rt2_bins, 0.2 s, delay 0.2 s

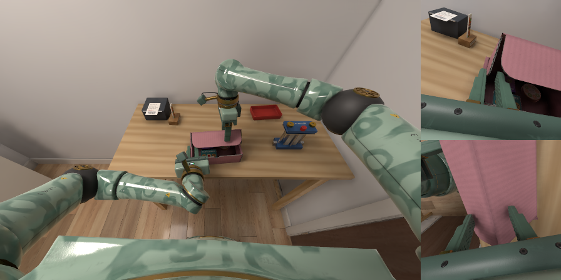R 486 -43 980, -18 -3 -98, 97 12 -19, 57. L 440 84 930, 94 13 -30, 15 -99 4, 16. Base. Head 2 53. Camera 126 3 1409, 60 2 -80, 4 -100 0

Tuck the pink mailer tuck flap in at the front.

0 128 128 128 128 128 128 123 131 146 129 120 156 123 255 128 128 128 128 128
